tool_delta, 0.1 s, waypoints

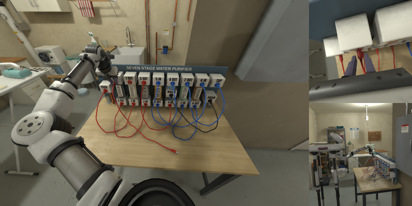R -266 335 605, 2 91 42, 100 0 -5, 23. Base. Camera 595, 0 65 76, 100 0 0

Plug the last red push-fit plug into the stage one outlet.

R489510463499501500500 B500500500
